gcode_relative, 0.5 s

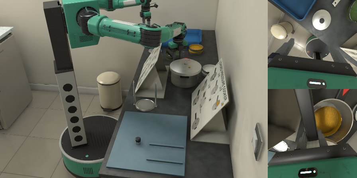R 590 -315 1038, -1 0 -100, 100 5 -1, 32. L 563 230 1075, 0 0 -100, 0 -100 0, 110. Base. Camera -86 -1772 1877, 21 81 -55, 96 -28 -5

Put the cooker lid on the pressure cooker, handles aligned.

T1 G91 G1 X1.6 Y4.2 Z-0.6 A0.0 B-0.1 C0.3 S0.0
T2 G91 G1 X-0.3 Y-0.3 Z0.3
